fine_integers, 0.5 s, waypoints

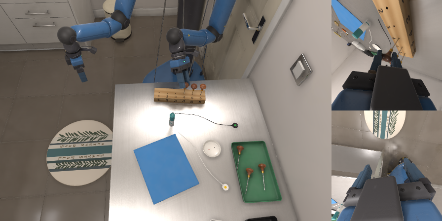R 586 -347 887, 5 -1 -100, -71 -71 -3, 94. L 479 163 917, 53 48 -70, -85 34 -41, 29. Base. Camera 1092 290 1757, -46 -16 -87, -37 93 2
58553,-34694,88659,-28909,11995,-826,9400,47913,16276,91702,-14561,18422,613,2864,0,0,0

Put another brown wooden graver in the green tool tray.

58555,-34704,88653,-28908,11994,-824,9400,49063,18483,97904,-15770,17471,350,0,4,-4,-1
